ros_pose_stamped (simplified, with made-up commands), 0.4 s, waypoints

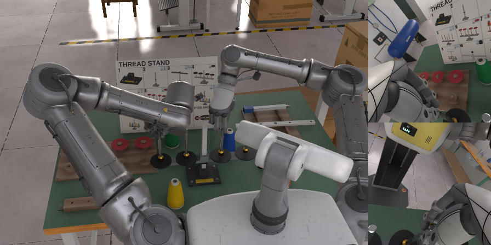R 558 -26 224, 0 -1 -100, -85 52 -1, 0, tips 17 41 134, 25 58 135, 7 58 135, -11 43 68. L 556 185 226, -1 1 -100, -76 -65 0, 0, tips 17 -42 134, 25 -56 135, 7 -60 135, -11 -44 67. Base. Camera -358 210 1028, 76 -9 -64, -12 -99 -1
right_pose: {position: {x: 0.5581, y: -0.0257, z: 0.2241}, orientation: {x: 0.488, y: -0.873, z: 0.006, w: 0.003}}
right_gripper: {position: 0.0004}
right_thumb: {thumb_x: 0.0170, thumb_y: 0.0413, thumb_z: 0.1340}
right_index: {index_x: 0.0254, index_y: 0.0576, index_z: 0.1349}
right_middle: {middle_x: 0.0070, middle_y: 0.0583, middle_z: 0.1352}
right_ring: {ring_x: -0.0106, ring_y: 0.0431, ring_z: 0.0680}
left_pose: {position: {x: 0.5557, y: 0.1846, z: 0.2257}, orientation: {x: -0.908, y: 0.418, z: 0.005, w: 0.001}}
left_gripper: {position: 0.0000}
left_thumb: {thumb_x: 0.0172, thumb_y: -0.0421, thumb_z: 0.1340}
left_index: {index_x: 0.0251, index_y: -0.0562, index_z: 0.1350}
left_middle: {middle_x: 0.0068, middle_y: -0.0599, middle_z: 0.1349}
left_ring: {ring_x: -0.0107, ring_y: -0.0437, ring_z: 0.0666}
base: {forward: 0.0000, left: 0.0000, turn_left: 0.000}

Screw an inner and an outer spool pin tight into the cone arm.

right_pose: {position: {x: 0.5562, y: -0.0272, z: 0.2246}, orientation: {x: 0.039, y: -0.999, z: 0.007, w: 0.000}}
right_gripper: {position: 0.0000}
right_thumb: {thumb_x: 0.0181, thumb_y: 0.0519, thumb_z: 0.1305}
right_index: {index_x: 0.0244, index_y: 0.0531, index_z: 0.1334}
right_middle: {middle_x: 0.0060, middle_y: 0.0522, middle_z: 0.1331}
right_ring: {ring_x: -0.0106, ring_y: 0.0442, ring_z: 0.0628}
left_pose: {position: {x: 0.5533, y: 0.1878, z: 0.2251}, orientation: {x: -0.622, y: 0.783, z: 0.004, w: -0.002}}
left_thumb: {thumb_x: 0.0172, thumb_y: -0.0516, thumb_z: 0.1310}
left_index: {index_x: 0.0247, index_y: -0.0527, index_z: 0.1340}
left_middle: {middle_x: 0.0068, middle_y: -0.0550, middle_z: 0.1330}
left_ring: {ring_x: -0.0107, ring_y: -0.0449, ring_z: 0.0618}
base: {forward: -0.0001, left: 0.0001, turn_left: 0.000}
